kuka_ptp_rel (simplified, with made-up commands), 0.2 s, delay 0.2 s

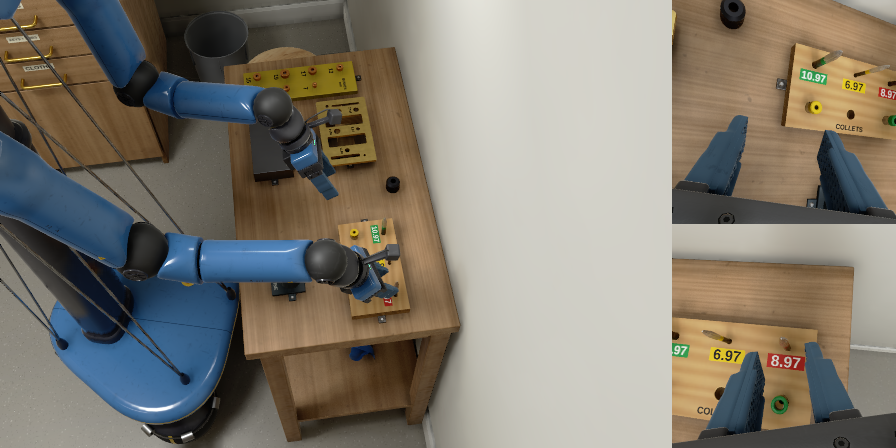R joints -6 23 69 15 -63 152, 678 -99 104, 47 28 -84, 52 -86 0, 36. L joints -14 1 106 1 -78 -149, 535 103 135, 47 -13 -87, 23 -94 26, 60. Torso joints 788. Base. Camera 693 -716 1398, -9 49 -87, 99 14 -2

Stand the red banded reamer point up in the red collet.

R: PTP_REL {A1 -0.37, A2 2.50, A3 -7.11, A4 0.62, A5 4.57, A6 -1.04}
R: GRIP(22.7)
L: PTP_REL {A1 -0.05, A2 -0.05, A3 0.09, A4 -0.04, A5 -0.02, A6 0.05}
